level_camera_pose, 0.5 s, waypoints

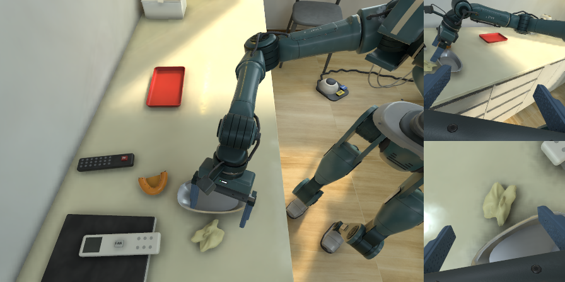R -1 520 153, -18 88 -45, -93 -1 36, 110. L 397 329 96, -70 25 67, 69 0 73, 110. Camera 1478, -2 83 56, 100 3 0
R500630288482588455407499536110 L599582274430525567569500573110

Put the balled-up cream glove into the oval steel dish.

R495648281485589458407501536110 L599582274430525567569500572110
